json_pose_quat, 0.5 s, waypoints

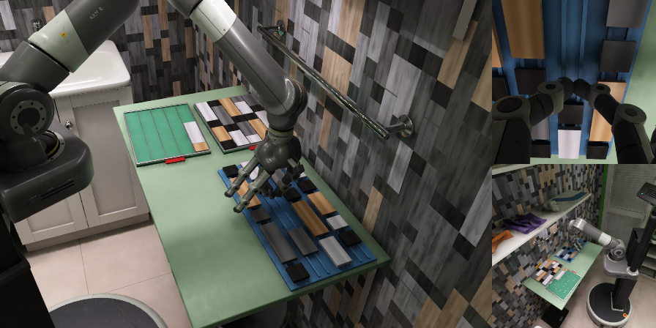R 522 -302 60, 0 0 -100, -92 38 0, 0, tips 0 -12 176, 30 116 164, 0 8 178, -30 116 164. Base. Camera -162 -827 818, 58 53 -62, 70 -72 3
{"arm": {"position": [0.522, -0.302, 0.060], "rotation": [0.000, 0.557, -0.831, -0.001], "gripper": 0.000, "thumb": [0.000, -0.012, 0.176], "index": [0.030, 0.116, 0.164], "middle": [0.000, 0.008, 0.178], "ring": [-0.030, 0.116, 0.164]}, "base": [0.000, 0.000, 0.000]}

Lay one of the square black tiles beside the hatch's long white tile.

{"arm": {"position": [0.517, -0.333, 0.054], "thumb": [0.000, -0.010, 0.175], "index": [0.030, 0.110, 0.168], "middle": [0.000, 0.004, 0.176], "ring": [-0.030, 0.110, 0.168]}, "base": [0.000, 0.000, -0.001]}
